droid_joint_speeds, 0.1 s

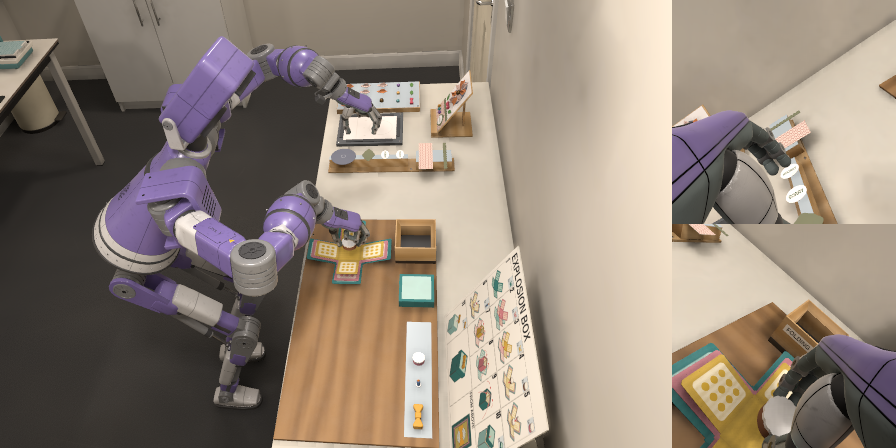R joints -49 132 73 129 50 -71 84, 490 -103 60, 0 0 -100, 99 12 0, 34, tips 15 22 124, 23 71 126, 6 71 125, -10 42 57. L joints 120 66 -71 118 67 -82 52, 532 246 172, 0 0 -100, -100 0 0, 61, tips 14 -9 125, 24 -85 126, 6 -85 125, -10 -40 66. Torso joints 326. Base. Camera 597 -1233 1269, -8 70 -71, 100 2 -10

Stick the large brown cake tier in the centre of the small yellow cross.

[0.00, 0.02, 0.00, -0.02, 0.01, 0.00, 0.00, 0.80, 0.000, 0.000, 0.000, 0.000, 0.000, 0.000, 0.000, 0.000, 0.000, 0.000, 0.000, 0.000, -0.01, 0.01, 0.00, -0.02, 0.00, 0.02, -0.02, 0.37, 0.000, 0.000, 0.000, 0.000, 0.000, 0.000, 0.000, 0.000, 0.000, 0.000, 0.000, 0.000, 0.000, -0.002, -0.006, 0.00]
